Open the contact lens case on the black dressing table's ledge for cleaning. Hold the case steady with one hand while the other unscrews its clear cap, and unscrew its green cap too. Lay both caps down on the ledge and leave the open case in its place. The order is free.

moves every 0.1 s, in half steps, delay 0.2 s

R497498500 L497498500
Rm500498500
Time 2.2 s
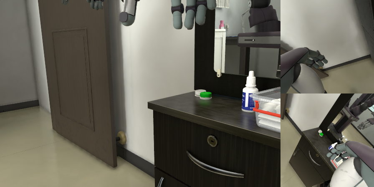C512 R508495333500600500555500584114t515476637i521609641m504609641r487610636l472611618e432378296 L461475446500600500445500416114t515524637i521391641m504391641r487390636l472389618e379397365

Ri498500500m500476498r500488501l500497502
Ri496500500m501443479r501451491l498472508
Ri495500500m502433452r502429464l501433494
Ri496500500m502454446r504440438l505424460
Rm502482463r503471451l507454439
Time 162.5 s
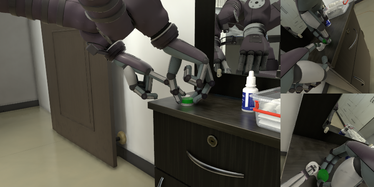C512 R529538404502600507599497515023t516522639i524560641m506560640r491535558l478535552e466456313 L500547422506600499401506515000t535411605i533339606m505468567r491470561l478470556e387474399

R511498502500460500500t498515496m500495498r500501499l499501499 Li491568539
R511498502500460500500
R512500505500460500500e512516481 Li492568539
R512500505500462500500
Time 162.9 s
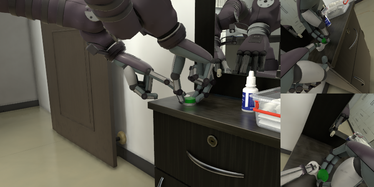C512 R531538405500600507592497539023t517522639i524560641m506559640r491536557l477535552e467457309 L500547422506600499401506515000t535411605i533339606m505468567r491470561l478470556e387474399

R510498504501464499500
R509498502501468499500 Li492569539
R507498504501474499500 Li492568539
R506498503500482500500 Li492569539
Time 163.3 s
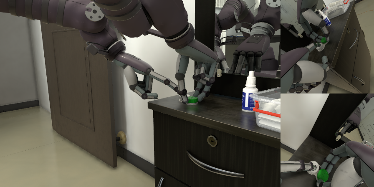C512 R533538406499600507582497557023t517522639i524560641m506559640r491536557l477536551e469459307 L500547422506600499401506515000t535411605i534339606m505468567r491470561l478470556e387474398

Rt497511498i499494498m500496499 Li492568539
Rt499504499i500498499m500499499 Li492569539
Rt500499500i500501500m500501500 Li492568539
Rt500497500i500503500m500503500 Li492569539
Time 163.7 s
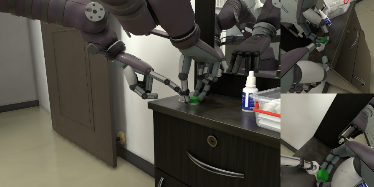C512 R533538406498600507576497564023t517522639i524560641m506559640r491536557l477536551e470461306 L500547422506600499401506514000t535411605i534339606m505468567r491470561l478470556e387474398

Rt500497500i500504500m500504500 Li492568539
Rt499498500 Li492569539
R497500500 Li492568539
Rt499500500i500501500m500502500r500498503l500499503 Li492569539
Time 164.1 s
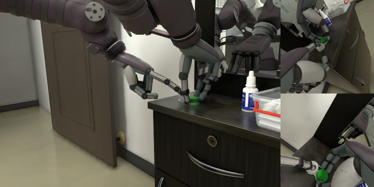C512 R534538406498600507576497565029t518519640i524563641m506562640r491536557l477536551e470461306 L500547422506600499401506514000t535411605i535339606m505468567r491470561l478470556e387474398

Rt499500500r500497507l501498505 Li492568539
Rt499500500r500496508l501498505
R500498500500502500500t499500500r500498508l500499506
R500498500500508500500m500500501r500499506l500499505
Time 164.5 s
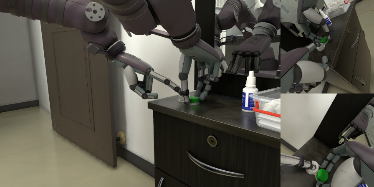C512 R533538406498600507576497565033t516518640i524565641m506565640r491533563l477534556e470461306 L500547422506600499401506514000t535411605i536339606m505468567r491470561l478470556e387474398

R497498500500518500500t499501500r500500504l500498505
R497498500500528500500
R497498500500538500500r500500501
R499500499500542500500
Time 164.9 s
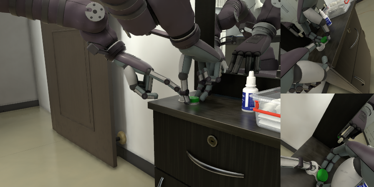C512 R533538406499600507581497559032t515518640i524565641m506565641r491532569l478532562e469460307 L500547422506600499401506514000t535411605i536339606m505468567r491470561l478470556e387474398

R497500500499544499500e497496521
R497500500499544499500
R497498500499544499500 Li491568539
R497498500500542500500
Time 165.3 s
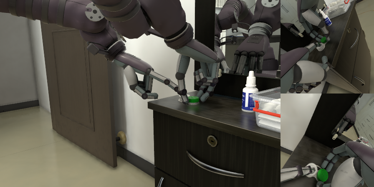C512 R533538406500600507591497541032t515519640i524565641m506565641r491532570l478531562e468458310 L500547422506600499401506514000t535411605i536339606m505468567r491470561l478470556e387474398

R497498500500540500500
R499500499500534500500
R497500500500526500500
R499498499500516500500
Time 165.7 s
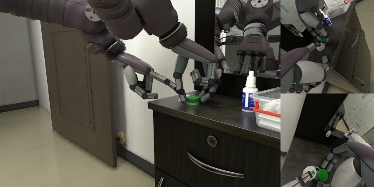C512 R533538406501600507598497518032t515519640i524565641m506565641r491532570l478531562e468458313 L500547422506600499401506514000t535411605i535339606m505468567r491470561l478470556e387474398

hold
R500498500499504499500
hold
hold
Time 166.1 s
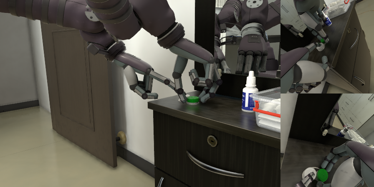C512 R533538406502600507600497509032t515519640i524565641m506565641r491532570l478531562e468458316 L500547422506600499401506514000t535411605i535339606m505468567r491470561l478470556e387474398

R499500499500500500500
R499500501500502500500
R499500501500508500500
R497498503500516500500
R497498503500520500500
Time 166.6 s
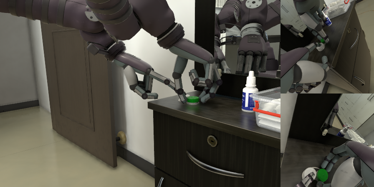C512 R533538406502600506600497508032t515519640i524565641m506565641r491532570l478531562e468458316 L500547422506600499401506514000t535411605i535339606m505468567r491470561l478470556e387474398

R497498503500516500500
R499500501500510500500
R499500501
hold
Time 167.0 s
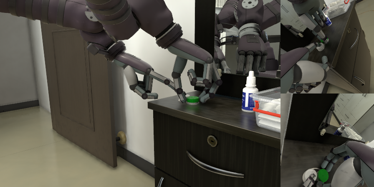C512 R533538406503600506600497499032t515519640i524565641m506565641r491532570l478531562e468459319 L500547422506600499401506514000t535411605i535339606m505468567r491470561l478470556e387474398

hold
hold
Rt500505500i500495500m500494500
hold
Ri500495500m500494500
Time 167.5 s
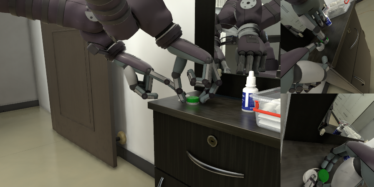C512 R533538407503600506600497497032t515519640i524565641m506565641r491532570l478531562e468459319 L500547422506600499401506514000t535411605i535339606m505468567r491470561l478470556e387474398

Rt500499500i500495500m500499499
Rt500508499i499496499m500495498
Rt502525493i497489496m499488494r500501497l500501498
Rt504539486i496483492m499481491r500500496l500501497
Rt503531490i497486494m499485493r500500496
Rt503533489i498484493m500483492r500501496l500501497
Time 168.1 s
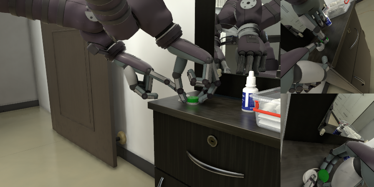C512 R533538407503600506600497498023t515522640i524560641m506560641r491532569l478532562e468459319 L500547422506600499401506514000t535411605i535339606m505468567r491470561l478470556e387474398

Rt504536486i497482492m499481491r500501496l500501497
Rt505540484i497480491m499479490l500501497
Rr500501497l500501497
Rt505542483i496479491m500478490r500501497l500501497
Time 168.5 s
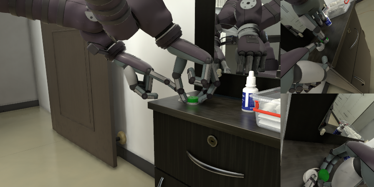C512 R533538407503600506600497498021t515523639i524559640m506559640r491533564l477533558e468459319 L500547422506600499401506514000t535411605i535339606m505468567r491470561l478470556e387474398

Rr500501497
Rr500501497l500501497
hold
hold
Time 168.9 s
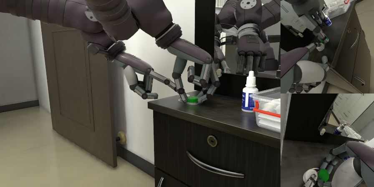C512 R533538407503600506600497498021t514523640i524559640m505559641r491534560l477534554e468459319 L500547422506600499401506514000t535411605i535339606m505468567r491470561l478470556e387474398

Rt505542482m500479489r500501499
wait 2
R500498500500496500500
R500498500500492500500 L480552492
R499498501500488500500
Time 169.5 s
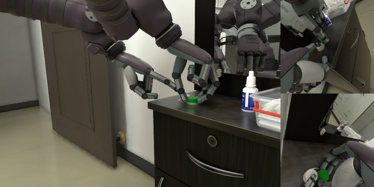C512 R533538407503600506600497498020t514524639i524559640m504558640r491536557l477535552e468459319 L500547422506600499401506514000t535411605i535339606m505468567r491470561l478470556e387474398

R497498500500486500500 L481552491
R496498502500486500500e502500486
R496498502500486500500i496477490
L481552491i491567539
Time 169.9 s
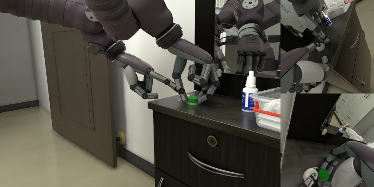C512 R533538407503600506600497505020t516524639i524560641m504559640r491536557l477535552e468459318 L500547422506600499401506514000t535411605i536339607m505468567r491470561l478470556e387474398

hold
L481552491i491568539
R496498502501498501500t502541483i496477489 Li491567539
hold
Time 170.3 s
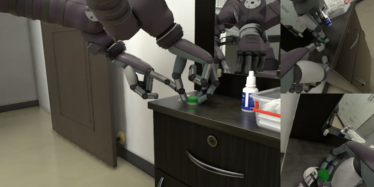C512 R533538407502600506600497509020t516525639i524560641m504559640r491536557l477535552e468459316 L500547422506600499401506514000t535411605i535339606m505468567r491470561l478470556e387474398

Li492568539
hold
R496498504500498500500
R494496503501496499500t501540483 L484552491
R494496503501492499500
R492496503501492499500
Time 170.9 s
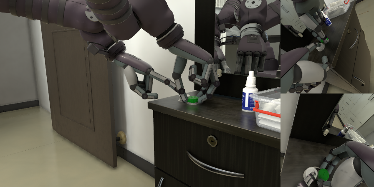C512 R533538407502600506600497509020t516525639i525560641m504559640r491536557l477535552e468459316 L500547422506600498401506514000t535411605i535339606m505468567r491470561l478470556e387474398

R492496503500490500500 L485552489
R490496505500490500500
hold
R492496506500494500500t499540483i495476489
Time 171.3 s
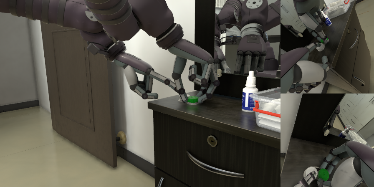C512 R533538406503600506599496513020t517525639i525560641m504559641r491536557l477535552e468458315 L500547422506600498401506514000t535411605i535339606m505468567r491470561l478470556e388474398

Li492568539
hold
hold
R492496503501496499500
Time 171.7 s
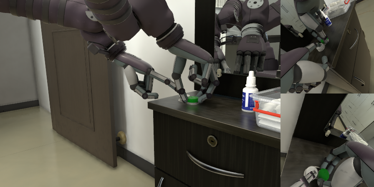C512 R532538407503600506599496515020t516525639i523561641m503559641r491536557l477535552e468458315 L500547422506600498401506514000t535411605i535339607m505468567r491470561l478470556e388474398

R490496505501494499500
R490496505501492499500t498539484i497475489m502478489 L487554488i492567539
R492496506500492500500 Li492568539
R492496506501492501500
R490496508501492501500 L487554485
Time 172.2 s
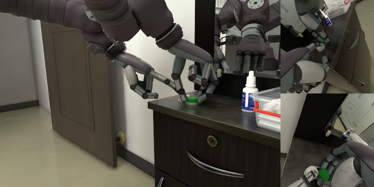C512 R532538406504600506598495517020t517525639i524561641m505559641r491536557l477535552e468458314 L500546422506600498401506514000t535411605i536340607m505468567r491470561l478470556e388474398

Rm499479490 Li491567538
hold
hold
Rt497539484m501478489 Li491567537
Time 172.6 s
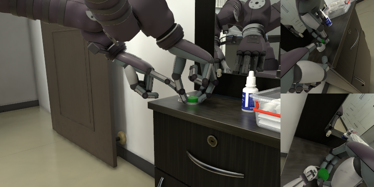C512 R532538406504600506598495519020t517525639i525560641m505559641r491536557l477535552e468458314 L500546422506600498401506514000t535411605i536340608m505468567r491470561l478470556e388474398

R492496506
Li491567537
R490496508500494500500 Li491567537
hold
R489496509501492501500 L487556488
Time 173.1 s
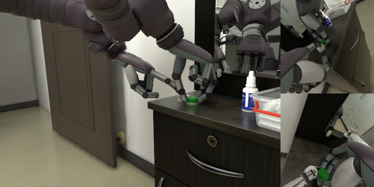C512 R532538406504600506598495519020t517525639i525560641m506559641r491536557l477535552e468458314 L500546422506600498401506514000t535411605i535341609m505468567r491470561l478470556e388474398

R488496508501490501500
L488558486
R486496509501490501500
Rt495539484i494474488m499479489
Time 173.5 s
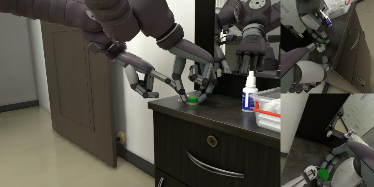C512 R532538406504600506598495522020t517525639i525561641m506560641r491536557l477535552e467457313 L500546422506600498401506514000t535411605i536342609m505468567r491470561l478470556e388475398

R486494509501492501500
L485560484
hold
Rt495538484m500477488
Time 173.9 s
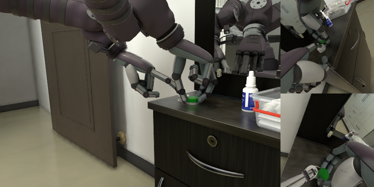C512 R532538407504600507597495523020t517526639i524561641m505560641r491536557l477535552e467457313 L501546422506600498401506514000t535411605i536343610m505468567r491470561l478470556e388475398

hold
R488496508 Li490565535
R488496508501494501500
hold
R488496508501492501500
R486496509500490503500 L485562484
L486562482
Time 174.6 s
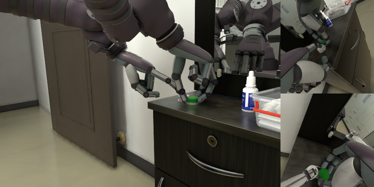C512 R532538407504600507597495525020t516526639i523562641m503560641r491536557l477535552e467457313 L501546422506600498401506514000t535411605i535343611m505468567r491470561l478470556e388475398

R486496509500490503500t494537484i496473487m502476487
hold
L485564484
L485564484
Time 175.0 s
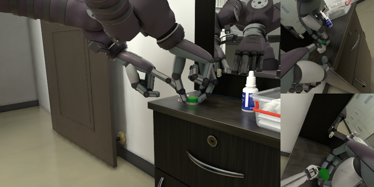C512 R532538407503600507596495527020t515526639i522562641m503560641r491536557l477535552e467457313 L501545422506600498401507514000t535411605i535344612m505468567r491470561l478470556e388475398

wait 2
Rt493537485 Li490563532
R485494508
R485494508501494501500 L484566482
R483494509
R486494509501492499500 L485570481
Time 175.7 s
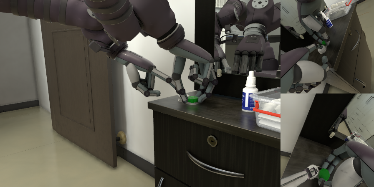C512 R532538407503600507596495528020t515526639i521563641m502560641r491536557l477535552e467457313 L501545422507600498401507514000t535411605i534346614m505468567r491470561l478470556e388475398

R486494509501492499500 L486572482i490559529
hold
R488494508501492501500 L485576481i490556526
L482578481i490554525
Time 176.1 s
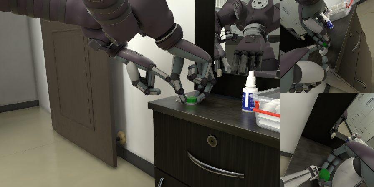C512 R531538407504600507595494530020t513526639i521562641m502560641r491536557l477535552e467457312 L502544421508600498401508515000t535411605i535352620m505468567r491470561l478470556e388475398

hold
Li489553524
Li489552524
hold
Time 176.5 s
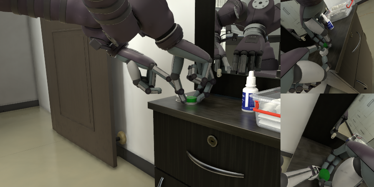C512 R531538407504600507595494532020t513526639i521562641m502560641r491536557l477535552e467457312 L502543421508600498401508514000t535411605i534354621m505468567r491470561l478470556e388475398

R500500500500500500500 L500500500500500500500
hold
Li491548521
Rt499539484i498475489
R504498490 L487524505i493532508
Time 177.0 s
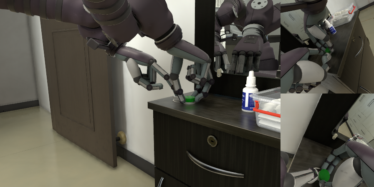C512 R530538409503600507595495532020t509524639i521559640m503559641r491536557l477535552e467457312 L504540421516599496403517515000t535411605i531378638m505468567r491470561l478470556e386472400

L486526506i493533508
hold
R504498493499498499500t502540484i498477489m502477488 L486530506i492533508
R503498494499496499500 L487534505
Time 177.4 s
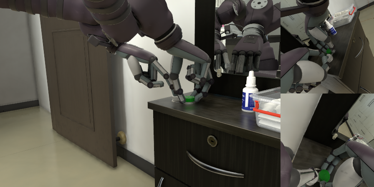C512 R530538408503600507595495532020t508524639i522558640m503559641r491536557l477535552e467457312 L504539420515599496402515515000t535411605i531380639m505468567r491470561l478470556e386473399

R501498496500494500500t505541484i497479490m501478489
R500498497500492500500 L489538503i493528506
R500498497500490500500 Li493527505
R498498496 L487540502i493526505
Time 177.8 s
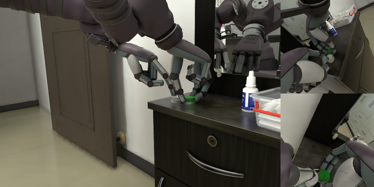C512 R530538408503600507594495534020t508524639i523557640m505559641r491536557l477535552e467457312 L505539420515599496402516515000t535411605i530385641m505468567r491470561l478470556e386473399

R498498496500494500500t506541483i497478489 L487540502
Li493525505
Li493524505
R499498499 Li493523505
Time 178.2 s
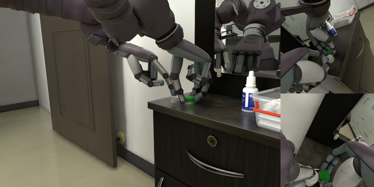C512 R530538408503600507593495537020t510524639i525557640m505559641r491536557l477535552e467457311 L505539420516599496402516515000t535411605i529385641m505468567r491470561l478470556e386472399

hold
Rt506541484 Li494522505
R499498499500498500500
R497498500500494500500 Li494521504
R497498500499492501500
R494498500499490501500t506541483i494477488 L490540502i494520504
hold
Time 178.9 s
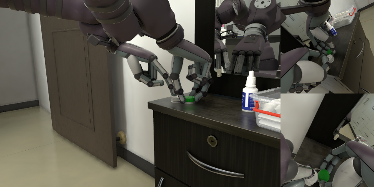C512 R530538408502600507592495539020t511524639i525557640m505559641r491536557l477535552e467457311 L505539420516599496403516515000t535411605i529385641m505468567r491470561l478470556e386472400

R494498500500490500500
hold
Li494519505
Li494518505
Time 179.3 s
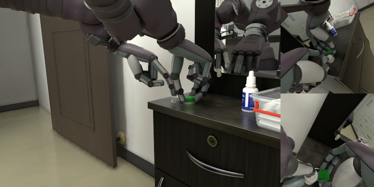C512 R530538408502600507591496542020t512524639i525558640m505559641r491536557l477535552e467457311 L505539420516599496403516515000t535411605i529385641m505468567r491470561l478470556e386473400

hold
Rt506541483 Li494517504
Li494516504
hold
R493498502500496500500 Li494515504
R493498502500494500500
R493500502501492501500 L490540499i495514504
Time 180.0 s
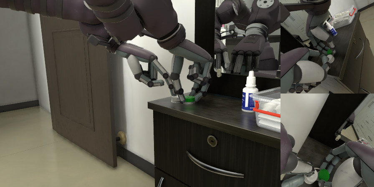C512 R530538408502600507590495544020t513524639i525558640m505559641r491536557l477535552e467457310 L505539420516599496403516515000t535411605i529385641m505468567r491470561l478470556e386473400

Ri494475487
R493500502500492503500 Li495513504
hold
R493498502i498475488m501478488 Li495512504
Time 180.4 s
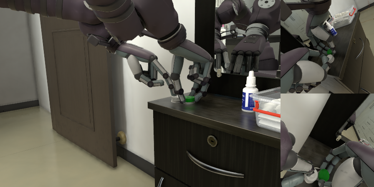C512 R530538408501600507588495546020t513524639i524559640m504559641r491536557l477535552e467457310 L505539420516599496403516515000t535411605i529385641m505468567r491470561l478470556e386472400

R494498503500496500500
hold
hold
Li495512503
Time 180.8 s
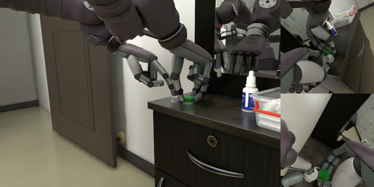C512 R530538408501600506587496549021t515524639i521560640m505559640r491536557l477535552e467457310 L505539421516599496402516515000t535411605i529384641m505468567r491470561l478470556e386472400

hold
Li495511503
R492498503501494501500
R492498503501492501500 Li496511504
R492498503501490501500t502541483m500479489
R492498503500488500500
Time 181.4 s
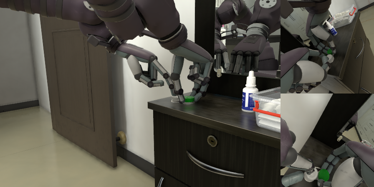C512 R530538408501600506587496550021t515524639i521560640m505559640r491536557l477535552e467457309 L505539420516599496402516515000t535411605i529384640m505468567r491470561l478470556e386472400

R492498503500488500500 L490538496i496511503
R494498503500490500500
Rt500540484m502478489 Li496510503
hold
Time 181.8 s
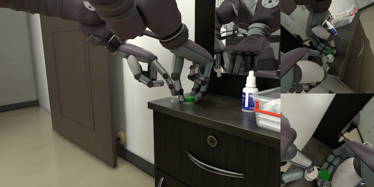C512 R530538408501600506584496554020t516524639i521560640m504559640r491536557l477535552e467457309 L505539421516599496402516515000t535411605i529383641m505468567r491470561l478470556e386472400

hold
R490498505m498480491
hold
R490498505501496501500 Li497511504
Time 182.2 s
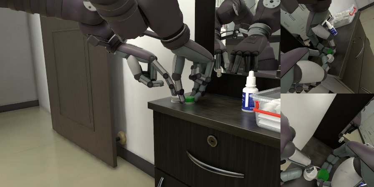C512 R530538407501600506583496555021t517524640i521560640m508559640r491536557l477535552e467457309 L504539420516599496402516515000t535411605i529383640m505468567r491470561l478470556e386472400

R492498503501494501500t498540483m500479489
R492498503501492501500
R492496503500490500500
R490496502500490500500
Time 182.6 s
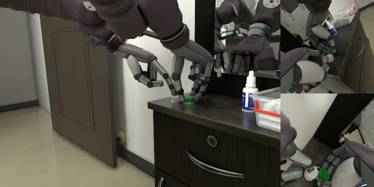C512 R530538408500600507583496556021t516524639i521560640m504559641r491536557l477535552e467457309 L504539421516599496402516515000t535411605i529382640m505468567r491470561l478470556e386472400

R490496502500490500500 L493538496
R490496502501490501500
Rt497539484m502478489
hold
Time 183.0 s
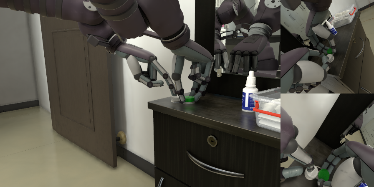C512 R530538408501600506580496559020t516525639i521561641m503559641r491536557l477535552e467457308 L504539421516599496402516515000t535411605i529382640m505468567r491470561l478470556e386472400

R492498503500496500500
hold
Rt495539484m500479490
Li497510504
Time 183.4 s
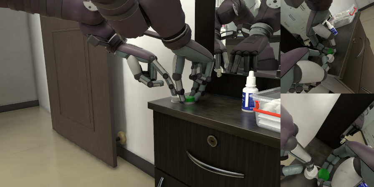C512 R530538407500600507579496561021t516525639i521561641m506559641r491536557l477535552e467457307 L505539421516599496402516515000t535411605i529383640m505468567r491470561l478470556e386472400

R489496503501496501500
R489496503501492501500
R487496505501490501500 L491540495i496510503
R487498505501490501500 Li496509503
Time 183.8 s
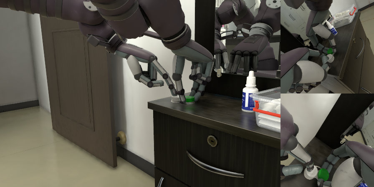C512 R530538407501600507579495561021t516525639i521561641m507560641r491536557l477535552e467457308 L504539421516599496402516515000t535411605i530383641m505468567r491470561l478470556e386472400

R487498505501490501500
R487498505501488501500
L493542496
R489496503
